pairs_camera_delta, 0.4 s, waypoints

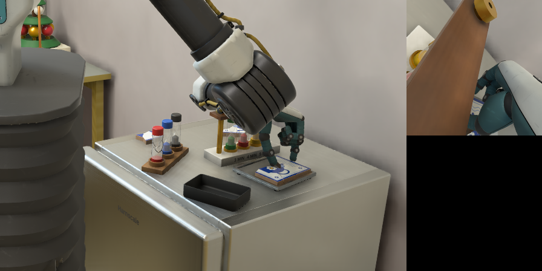R 165 44 1341, 12 98 12, 87 -17 47, 20, tips 15 22 124, 15 72 125, 6 44 72, -10 42 61, -22 40 57. Base. Camera 1251, 5 -94 -34

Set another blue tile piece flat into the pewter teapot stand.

position x=+5 y=+0 z=+0 grip=-1 thumb thumb_x=+0 thumb_y=+0 thumb_z=+0 index index_x=+0 index_y=+0 index_z=+0 middle middle_x=+0 middle_y=+0 middle_z=+2 ring ring_x=+0 ring_y=+0 ring_z=+3 little little_x=+0 little_y=+0 little_z=+1
